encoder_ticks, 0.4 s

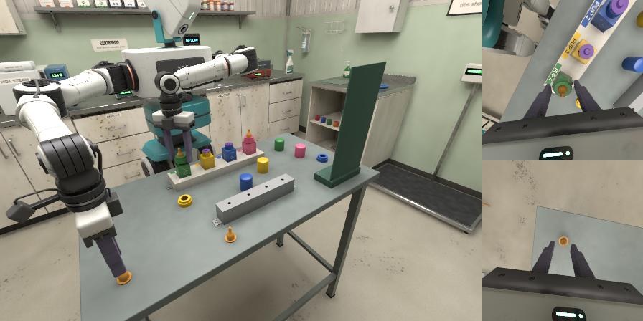R joints 90 46 -99 51 -84 83 -80, 579 -445 67, 0 0 -100, -100 8 0, 42. L joints 98 -13 -96 86 -81 83 42, 318 -147 107, 0 0 -100, 84 55 0, 58. Torso joints 378. Base. Camera 1004 -437 485, -67 56 -49, 65 76 -3
3076,2570,916,2631,1090,2992,1133,42,3163,1896,954,3029,1122,2989,2525,58,378,0,0,2048

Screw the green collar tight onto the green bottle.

3076,2570,916,2631,1090,2992,1133,42,3186,1896,935,3031,1146,2964,3067,58,378,0,0,2048
